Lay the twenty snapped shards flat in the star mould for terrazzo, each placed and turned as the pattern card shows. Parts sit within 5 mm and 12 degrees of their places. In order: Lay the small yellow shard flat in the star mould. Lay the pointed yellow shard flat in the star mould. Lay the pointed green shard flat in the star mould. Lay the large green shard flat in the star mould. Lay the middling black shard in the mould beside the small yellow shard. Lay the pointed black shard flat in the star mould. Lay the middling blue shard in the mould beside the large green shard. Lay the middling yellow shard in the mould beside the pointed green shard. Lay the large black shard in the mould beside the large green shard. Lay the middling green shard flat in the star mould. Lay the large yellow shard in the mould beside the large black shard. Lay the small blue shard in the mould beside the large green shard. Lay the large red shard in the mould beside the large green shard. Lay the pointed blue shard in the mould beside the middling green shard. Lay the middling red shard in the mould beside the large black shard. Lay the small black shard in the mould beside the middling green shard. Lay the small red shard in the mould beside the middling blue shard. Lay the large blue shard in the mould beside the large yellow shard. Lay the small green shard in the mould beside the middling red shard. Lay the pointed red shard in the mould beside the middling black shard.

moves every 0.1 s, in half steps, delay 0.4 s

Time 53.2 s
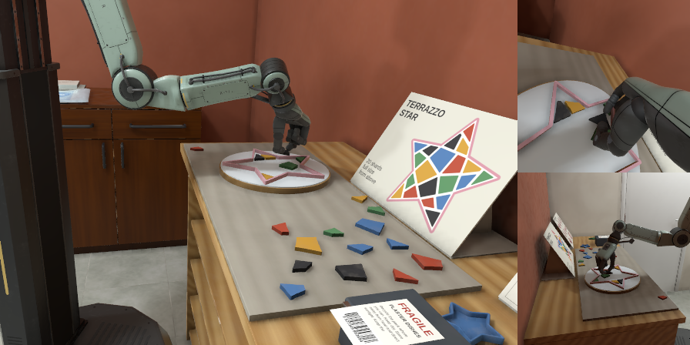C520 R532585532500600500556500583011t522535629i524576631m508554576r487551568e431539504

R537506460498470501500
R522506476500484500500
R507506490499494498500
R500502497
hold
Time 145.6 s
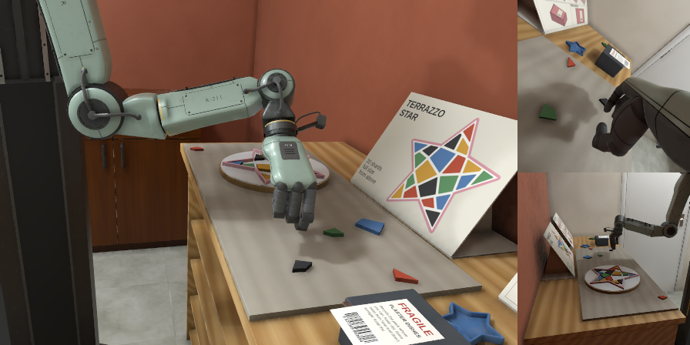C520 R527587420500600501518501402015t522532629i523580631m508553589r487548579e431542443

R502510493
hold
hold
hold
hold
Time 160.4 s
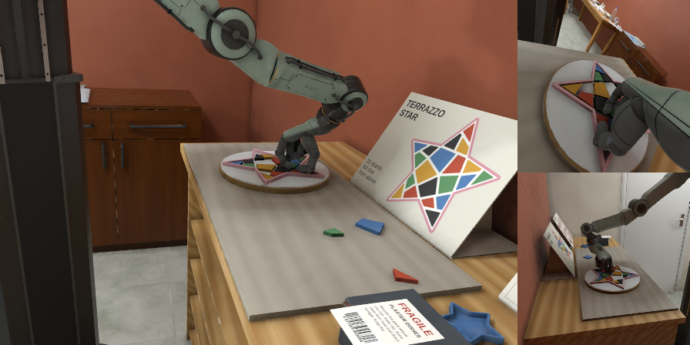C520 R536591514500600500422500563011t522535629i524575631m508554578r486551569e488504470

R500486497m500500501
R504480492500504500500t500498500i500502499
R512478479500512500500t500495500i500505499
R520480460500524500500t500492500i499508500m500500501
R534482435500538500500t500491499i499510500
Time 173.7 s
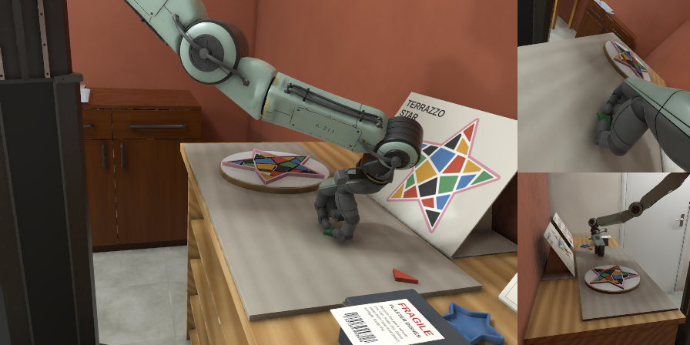C520 R549598437500600500464500593007t522537629i524574630m508552583r486548574e486510426

R482464536501512502500
R473470555501516502500m500501498r500501498
R464476569500520500500
R456484582500526500500m500501499r500502499
R449492600501530502500
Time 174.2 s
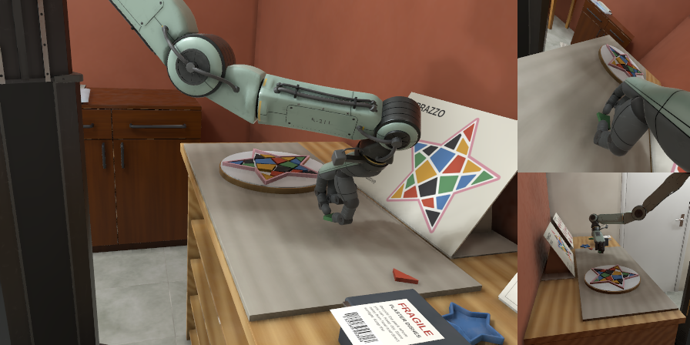C520 R548589440500600500467500594007t522537629i524573631m508552578r486550569e481516428

R444498613501534502500
R443502614500536500500
R441504616502536499500
R441504616503536500500
R443506614503536500500
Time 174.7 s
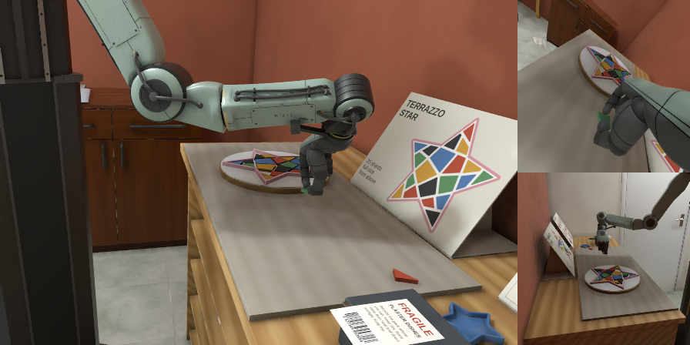C520 R537584462500600499489501599007t522537629i524573631m508554576r486552568e462530437

R445510610502534499500
R451510598503530498500
R461510579504524499500
R472510556503518500500
R485510531502510499500
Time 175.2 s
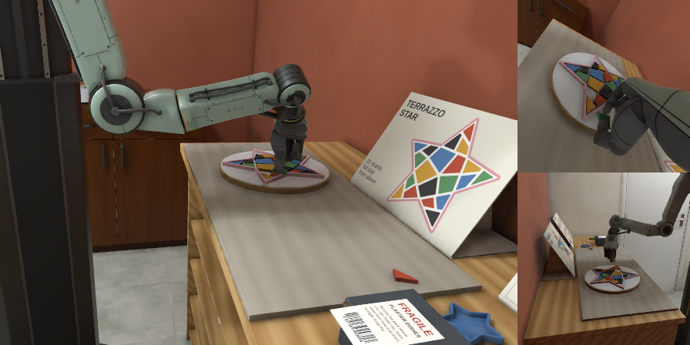C520 R522585494500600499523502597007t522537629i524573631m508554576r486552568e439540446

R493508515502504499500
hold
hold
hold
hold
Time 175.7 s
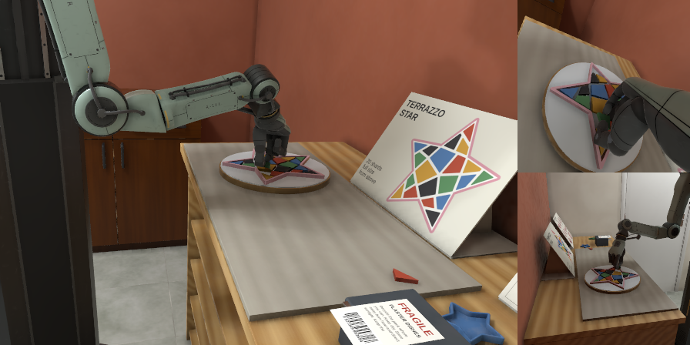C520 R515587510500600499540501592007t522537629i524573631m508554576r486552568e429542447

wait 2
R500506500500502500500
R499512498
R499516498500502500500
R500514500
R498510501
R498506501t501504499i501497499
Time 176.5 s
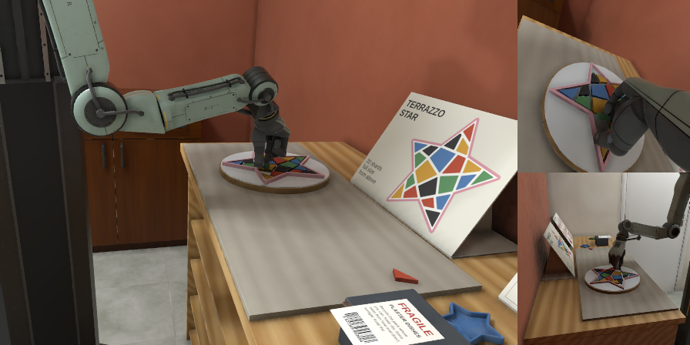C520 R514589510500600500541500591007t522537629i524573631m508554576r486552568e428542447

R500502500t500501500i500499500
Rt500499500i500501500
hold
Rt500498500i500501500
Rt500497500i499504500m500499505r500498505
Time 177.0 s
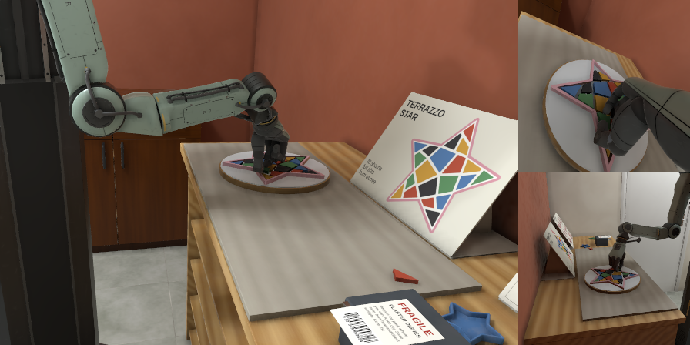C520 R514592511500600500541500591007t522537629i524573631m508554576r486552568e428542447

Rt500499500m500500507r500499506
Rm500500507r500499506
Rm499500507r500499506
R500496500m499499506r500498505
R500492500m500499505r500498504
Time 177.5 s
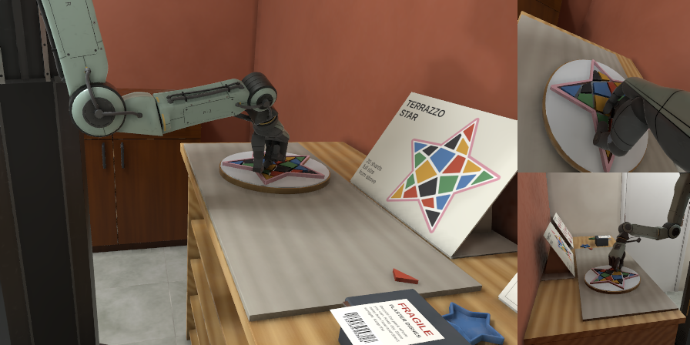C520 R514591511500600500541500591011t522535629i524576631m508553579r486551570e428542447

R500486497m500500502
R504480492t500498500i500501500m500500501
R512478476500502500500r500500501
R524478458500504500500
R536482431500506500500
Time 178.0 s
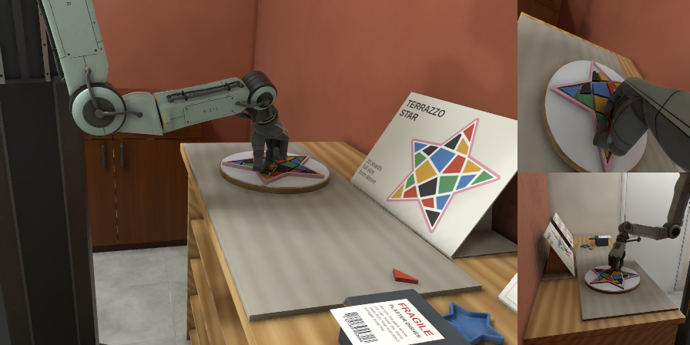C520 R514591511500600500541500591011t522535629i523578631m508552588r486549578e428542447

R549486409500508500500
R558492393500510500500
R560498386498512501500
R562500382498512501500
R564500381498510501500
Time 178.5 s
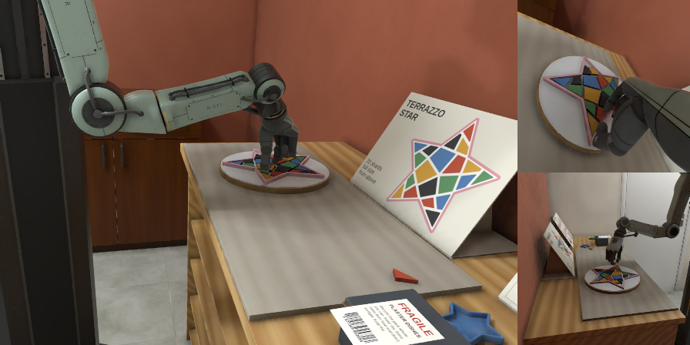C520 R520585498501600500544500590013t522534629i523579631m508552589r486548580e429542446

R562500382497510500500
R562500382497510500500
R562500382497512500500
R562500382497512500500
R562500382497510500500
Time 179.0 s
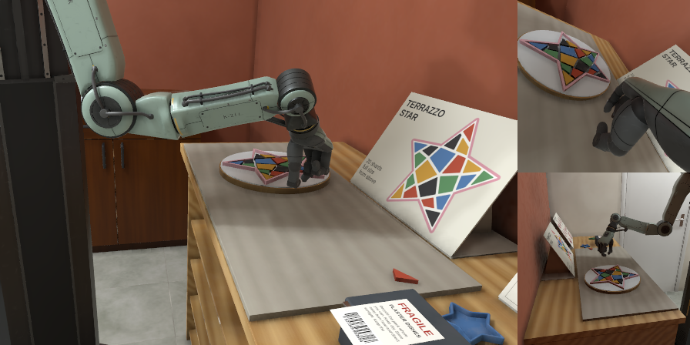C520 R537584466500600501553499585013t522533629i523579631m508552589r486548580e438540441

R564500381497510500500
R564506381499512498500
R562510385499510498500
R554512398497510500500
R546512411497508500500
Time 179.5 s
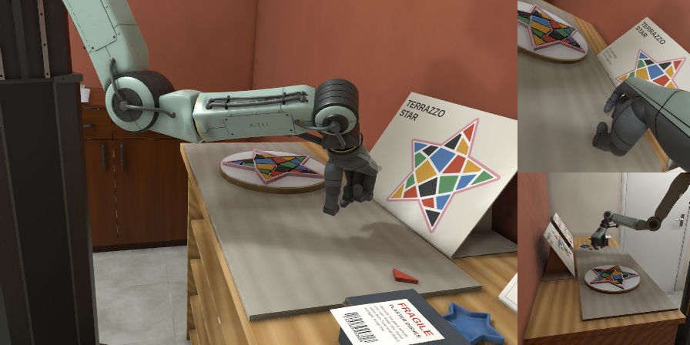C520 R553584433500600500561500579013t522533629i523579631m508552589r486548580e454534430

R540514426499508498500
R533516441499506498500
R527518453499504498500
R517516470
R507512485497502500500
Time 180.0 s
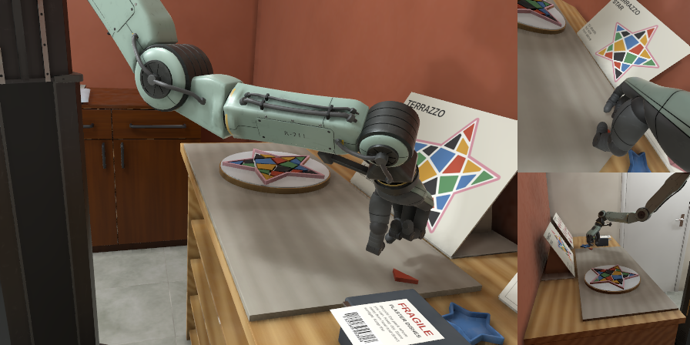C520 R567587404499600501568500573013t522533629i523579631m508552589r486548580e472520415

R502508496
hold
R501502502499500498500
hold
hold
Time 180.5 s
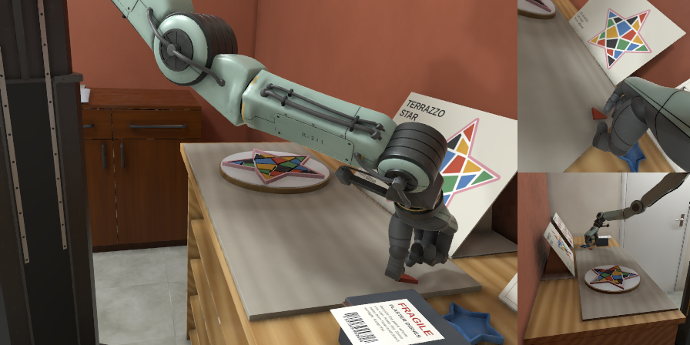C520 R572592395499600500570500571013t522533629i523579631m508552589r486548580e481509406

hold
hold
R501508512
R503518520
R501524519
R503522510
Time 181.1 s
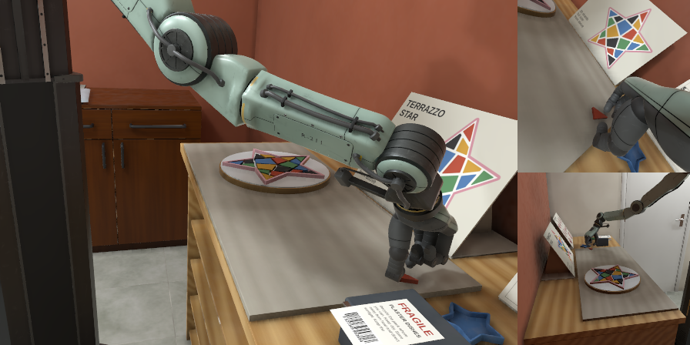C520 R572592395500600500570500571013t522533629i523579631m508552589r486548580e481509406

R502516506
R501508502t500502500i500498500
Rt500505500i500495500
Ri500495500
Ri501494500
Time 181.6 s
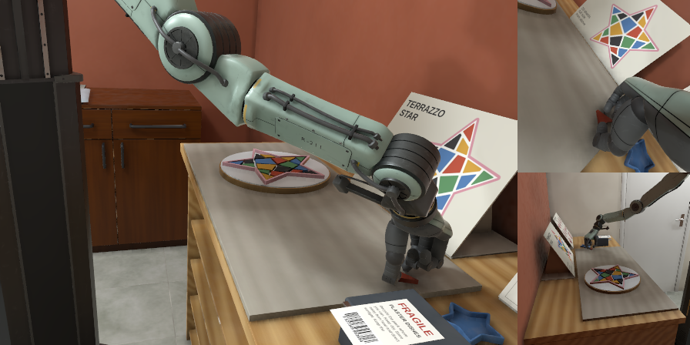C520 R573597398500600500570500571013t522533629i523579631m508552589r486548580e483508407

Rt500498500i500499499
Rt501500499i501497498m500500499r500500498
Rt501502498m500500496r500500496
R500494500t501504499i501496499
R500484500m500500496r500500496
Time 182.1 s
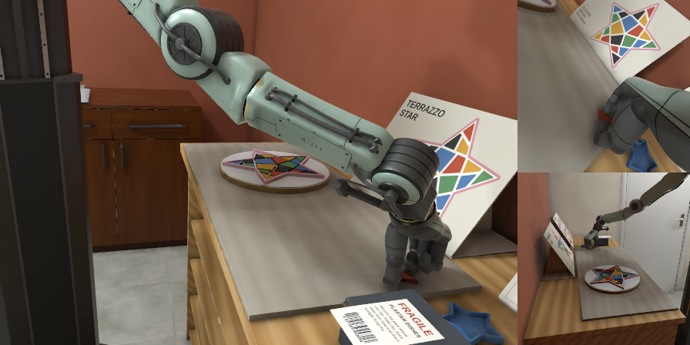C520 R573598399500600500570500571008t522537629i523575631m508552589r486548580e484507407

R498472501t500504499i500496499m500500496r500500497
R496464508t500505498m500500496r500500497
R489462523m500500496r500501497
R483462537500498500500i501495498m500500496r500501497
R476468558
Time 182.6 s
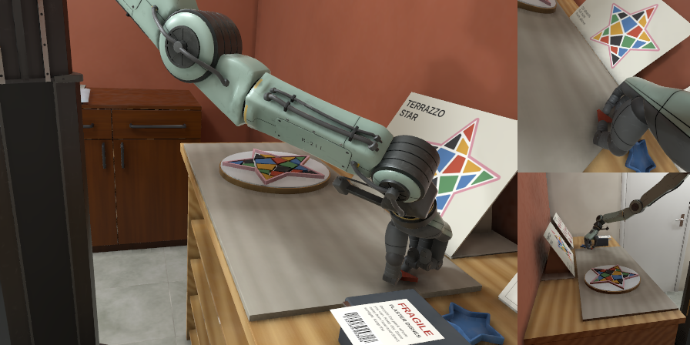C520 R573596399500600500570500571007t523537629i524573631m508552585r486548575e482508408

R469476573501498502500m500501497r500501497
R463484587
R456492605501498502500
R451500616501496502500m500501499r500502499
R449502620
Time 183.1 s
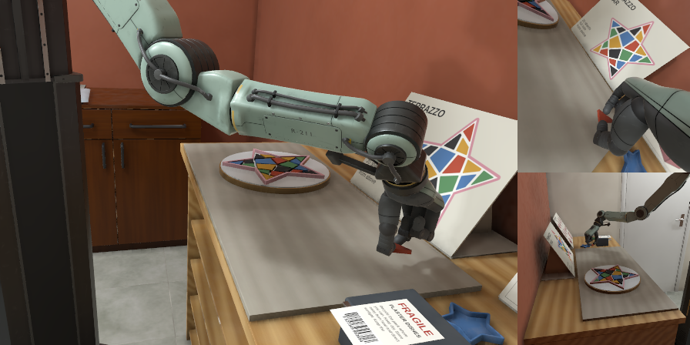C520 R569586407501600499570500571007t523537629i524573631m508552579r486549571e473520415

R449500620
R451502618502496499500
R450502617
R450500617501496502500
R450500617
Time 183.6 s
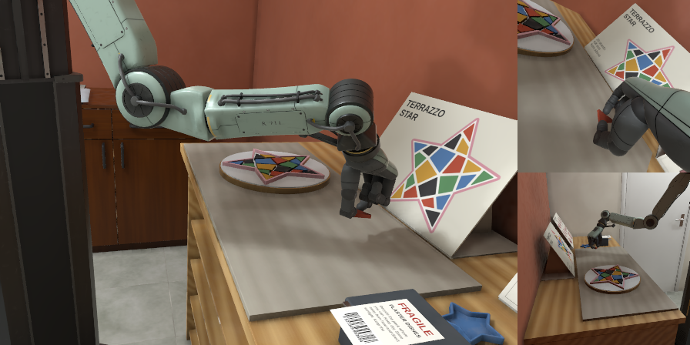C520 R558584435500600499568500573008t523537629i524573631m508554576r486552568e457532430

R450500617
R450502617503496500500
R451500616
R451500616
R450500617500496500500
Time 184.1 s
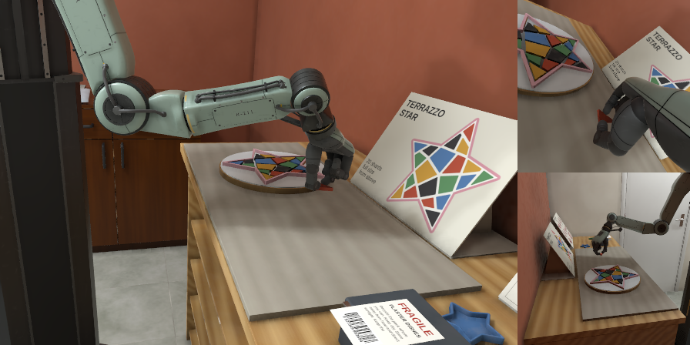C520 R545584468500600499567501575008t523537629i524573631m508554576r486552568e443539441

R450500617
R451500616503498500500
R451502616503498500500
R452502617503496500500
R453504614
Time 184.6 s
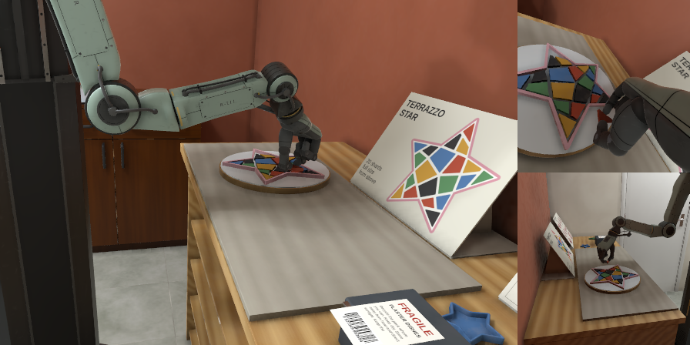C520 R531584501500600499564501576008t523537629i524573631m508554576r486552568e435540448

R454508609502498499500
R459508595502498499500
R467508574
R480508550503498500500
R489508526
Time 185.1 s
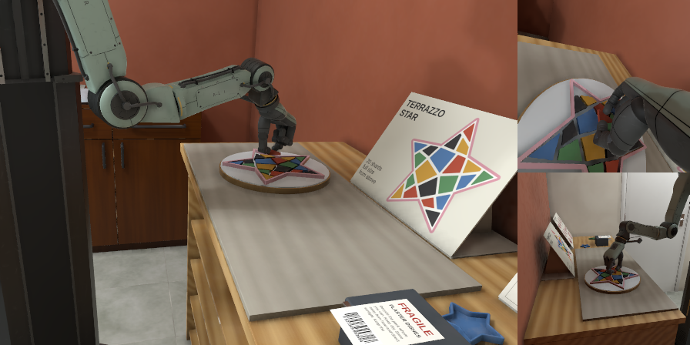C520 R519585534500600499563501578008t523537629i524573631m508554576r486552568e435539457

R496506511
hold
hold
hold
hold
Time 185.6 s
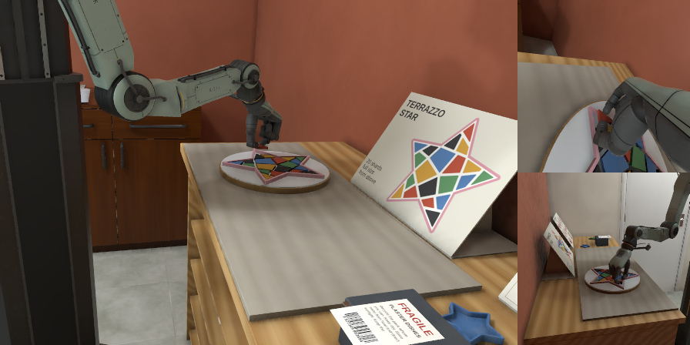C520 R511587552500600500562500579008t523537629i524573631m508554576r486552568e436538464

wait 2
R502506499500496500500
R500512497500494500500
R500514497500496500500
R502514499500496500500
R500510500
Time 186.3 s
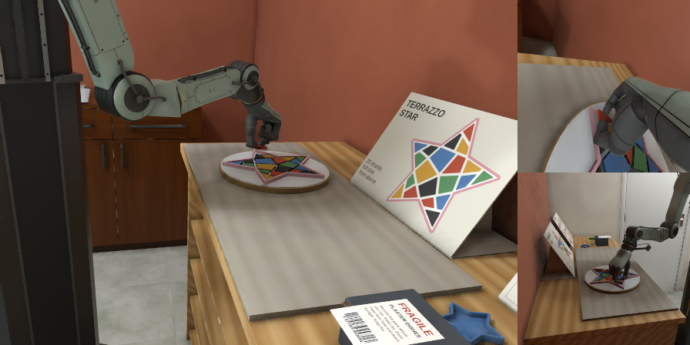C520 R511588552500600500562500579008t523537629i524573631m508554576r486552568e436538464

R500504500t500504498i501497499
R500502500t500501500i500499500
Rt500499500i500501500
hold
Rt500499500i500501500
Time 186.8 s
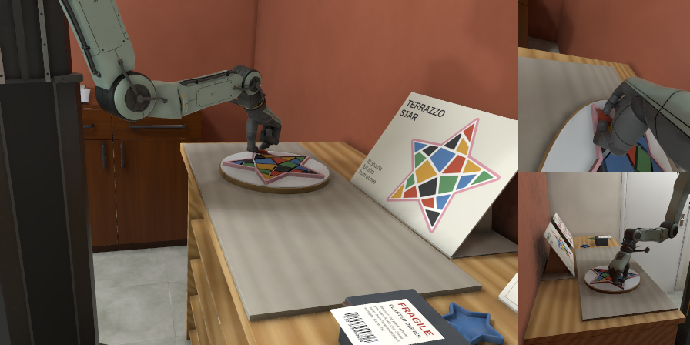C520 R511591552500600500558500581008t523537629i524573631m508554576r486552568e436538464

Rt500498500i499502500m500500501r500499501
Ri499504500m500499505r500498505
Rt500499500
R499498498
R499488498
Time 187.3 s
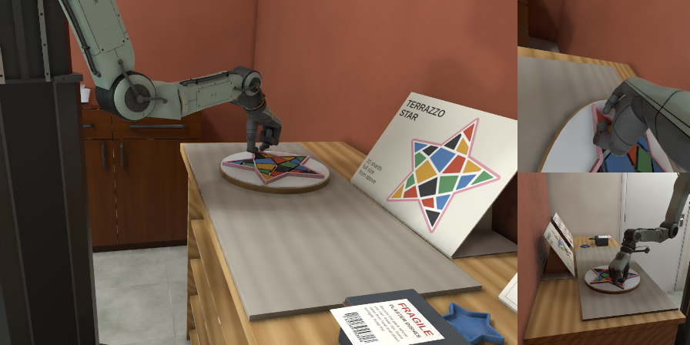C520 R511591552500600500558500581009t523536629i524574631m508554576r486552568e436538464

R500476500m500499503r500499502
R503456500t500501500m500499506r500499505
R508440497500496500500t500499500i500501500m500500506r500499505
R523432488500486500500t500495500i500505499m500500505r500500504
R541432477498476501500t500491501i499508499
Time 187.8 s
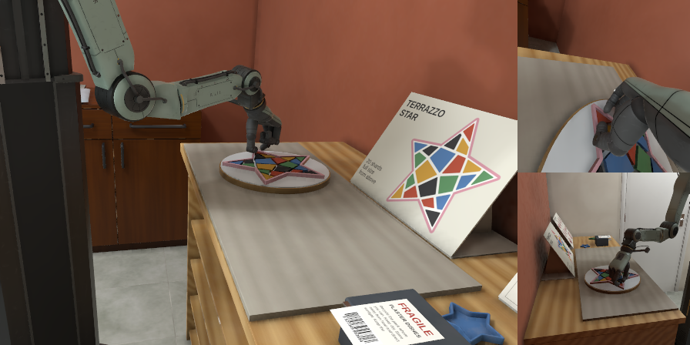C520 R511590552500600500558500581012t523535629i523578631m508553581r486550573e436538464

R564438465498464501500t500490501i499510500r500500502
R584446455498454501500t497490505i497510505
R593464451498448501500t495490510i497510511
R593480451501446502500t497490514i498510515
R581490455501452502500t499490513i499506513
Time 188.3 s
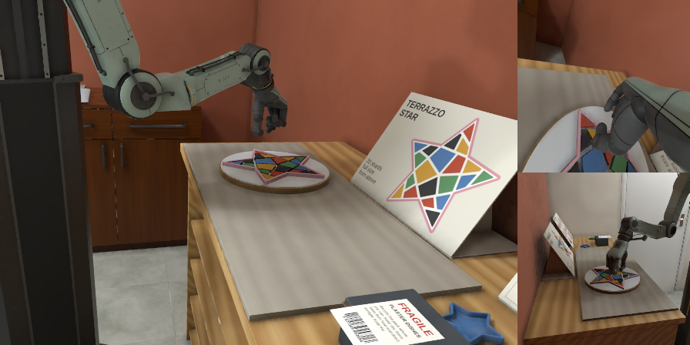C520 R516575549501600500550500587019t523530629i523583630m508552589r486549579e441536466

R567496463500462500500t503491508i500509507
R544498475500476500500t503489504i500509503
R522498486500488500500t503492501i500509501
Rt499495500
R502500499499498498500t499498500
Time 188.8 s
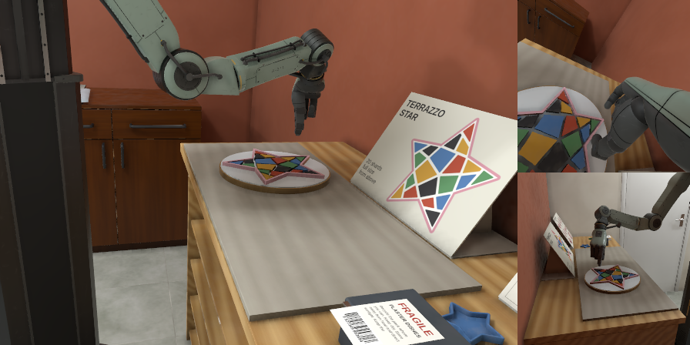C520 R539566536500600500505500600044t519513645i519600647m508552589r486549580e467524468

Rt498499500
hold
hold
hold
hold
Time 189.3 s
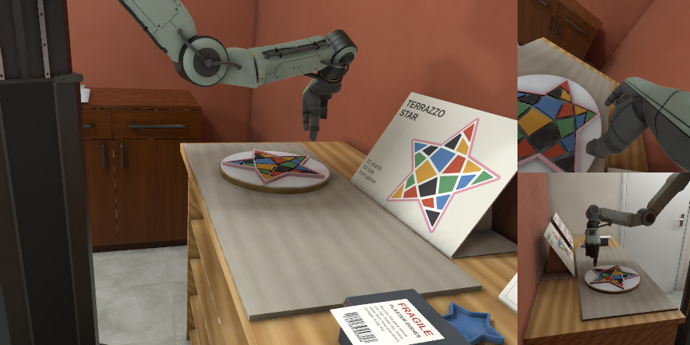C520 R545566533500600500492500600061t520502648i519611650m508552589r486549580e475518468

R498500501
hold
hold
hold
R500498500
R502498499
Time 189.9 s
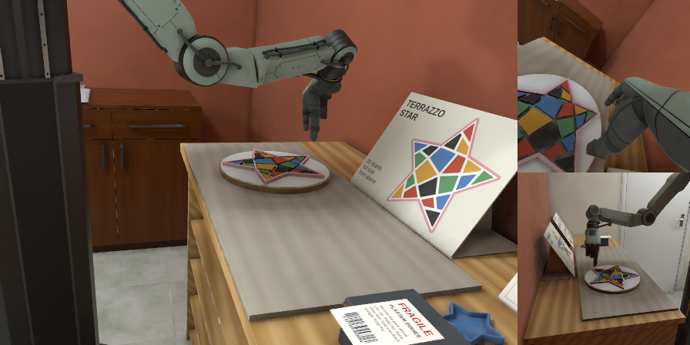C520 R545566533500600500492500600061t520501649i519611650m508552589r486549580e475518468

hold
hold
hold
hold
hold
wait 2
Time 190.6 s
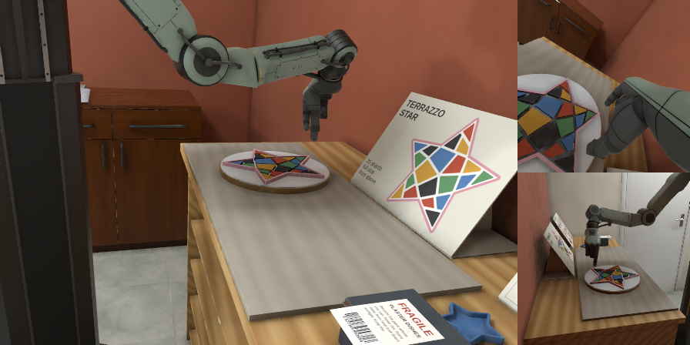C520 R546566533500600500492500600061t520501649i519611650m508552589r486549580e475518468

hold
hold
hold
hold
hold
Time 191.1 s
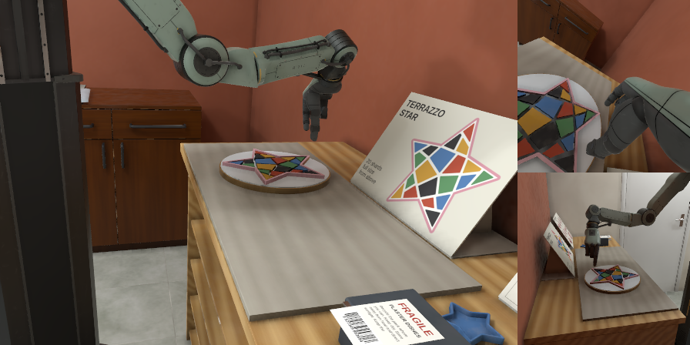C520 R546566533500600500492500600061t520501649i519611650m508552589r486549580e475518468

done
